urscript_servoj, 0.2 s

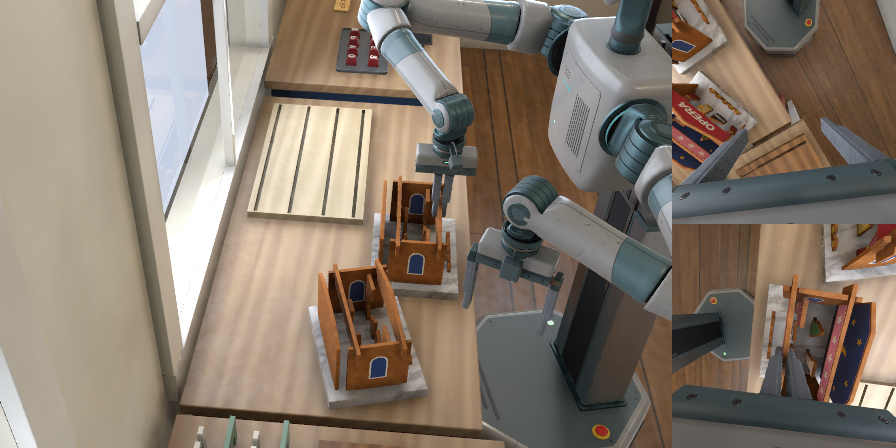R joints 99 11 -104 124 -89 75 35, 405 28 154, 0 0 -100, 97 -23 0, 7. L joints 101 84 -87 130 -80 100 -79, 399 446 257, 0 0 -100, -81 58 0, 128. Torso joints 723. Base. Camera 878 1407 1343, -13 -75 -65, -99 15 3
servoj([1.7350, 0.1895, -1.8073, 2.1630, -1.5541, 1.3090, 0.6111]) # right
rq_move(241) # right
servoj([1.7655, 1.4681, -1.5209, 2.2680, -1.4026, 1.7411, -1.3796]) # left
rq_move(0) # left
set_torso([0.723])
set_base([0.000, 0.000, 0.0000])

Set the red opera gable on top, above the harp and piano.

servoj([1.7335, 0.1887, -1.8083, 2.1601, -1.5542, 1.3091, 0.6089]) # right
rq_move(221) # right
set_base([0.000, 0.000, 0.0002])
